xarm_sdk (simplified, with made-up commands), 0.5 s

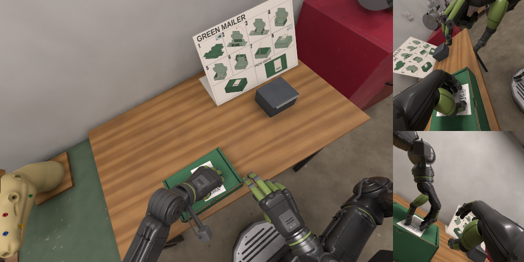R 339 -37 159, 81 -8 -58, 58 -8 81, 59, tips 14 10 124, 24 84 125, 6 84 125, -10 41 66, -21 39 59. L 420 47 86, 1 -5 -100, -15 99 -5, 29, tips 15 -25 124, 21 -69 125, 4 -69 125, -13 -70 122, -27 -72 109. Base. Camera 291 74 729, 46 -15 -88, -58 -80 -17
right.set_servo_cartesian([339.2, -36.6, 158.6, 125.7, -1.0, 83.7])
right.set_gripper_position(525)
right.move_thumb(14.5, 9.7, 124.4)
right.move_index(23.6, 84.0, 125.5)
right.move_middle(6.5, 83.9, 125.2)
right.move_ring(-9.7, 40.7, 66.3)
right.move_little(-21.3, 38.8, 59.5)
left.set_servo_cartesian([420.1, 47.4, 86.4, -176.9, -0.1, -171.5])
left.set_gripper_position(259)
left.move_thumb(15.0, -24.9, 124.5)
left.move_index(21.1, -69.1, 125.3)
left.move_middle(3.9, -69.4, 125.2)
left.move_ring(-12.5, -70.1, 121.6)
left.move_little(-27.3, -72.0, 109.4)
base.move(0.0, 0.0, 0.0)

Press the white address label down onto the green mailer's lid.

right.set_servo_cartesian([339.6, -36.9, 158.2, 125.7, -1.0, 83.7])
right.move_thumb(14.6, 9.5, 124.4)
right.move_index(23.5, 84.0, 125.4)
right.move_middle(6.4, 84.1, 125.2)
right.move_ring(-9.8, 40.7, 66.4)
right.move_little(-20.8, 38.9, 58.9)
left.set_servo_cartesian([419.1, 50.9, 83.2, -177.1, -0.4, -171.6])
left.set_gripper_position(268)
left.move_thumb(15.0, -24.2, 124.6)
left.move_index(21.1, -68.8, 125.8)
left.move_middle(3.9, -69.3, 125.2)
left.move_little(-27.3, -71.9, 109.4)
base.move(0.0, 0.1, 0.0)
